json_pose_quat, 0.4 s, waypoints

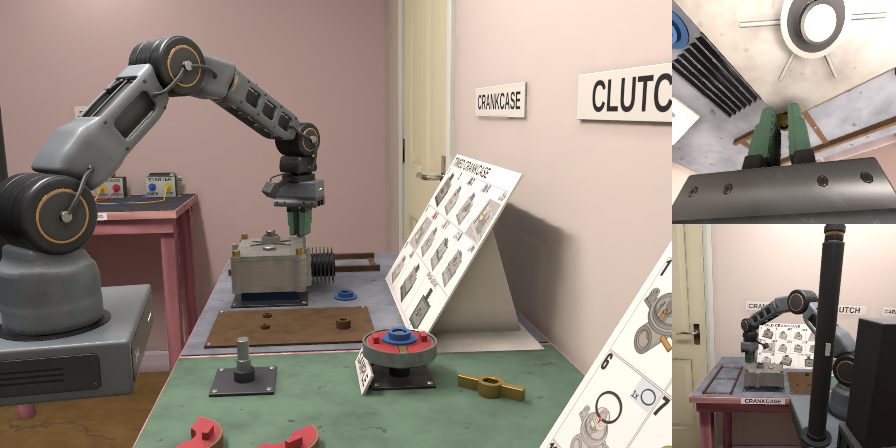R 474 351 109, 0 0 -100, -86 50 0, 12. Base. Camera 314 -974 354, 17 97 -17, 98 -18 -2
{"arm": {"position": [0.474, 0.351, 0.109], "rotation": [0.001, 0.498, -0.867, 0.000], "gripper": 0.012}, "base": [0.000, 0.000, 0.000]}

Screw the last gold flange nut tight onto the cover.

{"arm": {"position": [0.473, 0.352, 0.109], "rotation": [0.001, 0.477, -0.879, 0.000], "gripper": 0.027}}
